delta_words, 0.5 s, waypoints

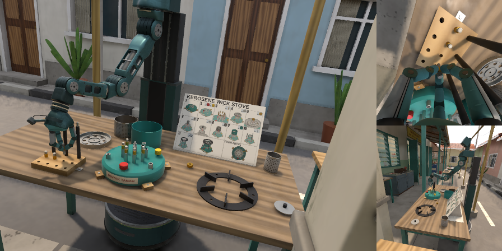R -438 499 899, 2 99 13, 26 -13 96, 5, tips 0 -10 150, 10 5 151, -10 6 151. Base. Camera 595, 4 36 93, 99 -12 0

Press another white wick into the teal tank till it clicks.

R right 160 up 64 near 14 tipnear 1 ccw 33 open 51t500538466i455474441m545474443 B500500500
